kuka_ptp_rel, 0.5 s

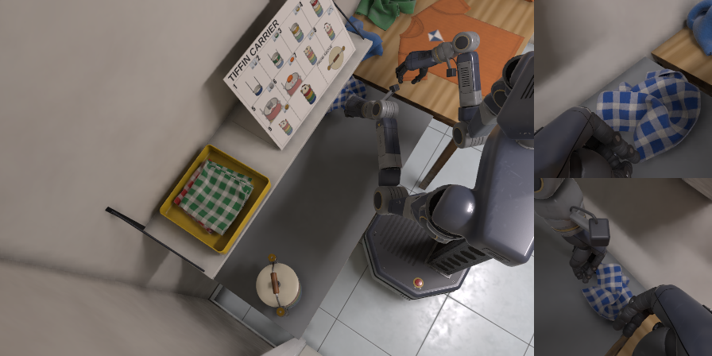R joints 19 8 27 115 41 -103 -50, 388 -306 165, 9 15 -98, 91 38 14, 30, tips 15 25 125, 24 69 126, 7 69 125, -10 40 66, -22 39 60. L joints -27 33 -30 68 -11 -67 55, 499 -148 70, 2 -13 -99, -99 11 -4, 0, tips 14 -45 120, 27 -53 126, 3 -49 124, -10 -40 64, -21 -40 57. Torso joints 655. Base. Camera 205 588 1484, 29 -21 -93, -82 -56 -13

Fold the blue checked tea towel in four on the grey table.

R: GRIP(29.7)
L: PTP_REL {A1 -2.58, A2 3.68, A3 0.64, A4 -5.84, A5 -0.77, A6 -1.19, A7 3.96}
L: GRIP(17.2)
L: SET_thumb({thumb_x 1.7, thumb_y 4.1, thumb_z 1.1})
L: SET_index({index_x -2.0, index_y -6.8, index_z 0.7})
L: SET_middle({middle_x 2.3, middle_y -6.3, middle_z -0.8})
L: SET_ring({ring_x 0.1, ring_y 0.3, ring_z 2.1})
L: SET_little({little_x -0.4, little_y 1.1, little_z 2.0})
